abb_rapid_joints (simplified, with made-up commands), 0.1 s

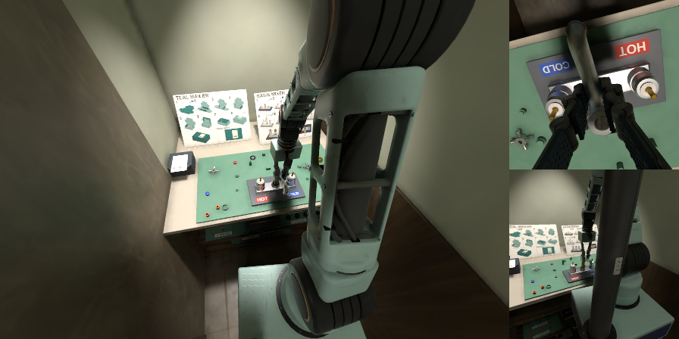R joints -9 19 -12 120 6 41 -15, 434 -13 160, 0 0 -100, -14 99 -1, 18. Torso joints 399. Base. Camera -2 129 712, 66 -5 -75, -8 -100 0
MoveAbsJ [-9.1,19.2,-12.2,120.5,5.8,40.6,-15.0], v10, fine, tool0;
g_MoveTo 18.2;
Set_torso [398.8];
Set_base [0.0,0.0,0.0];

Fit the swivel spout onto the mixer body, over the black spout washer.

MoveAbsJ [-9.0,19.8,-12.1,120.7,6.0,39.8,-15.1], v40, fine, tool0;
g_MoveTo 8.9;
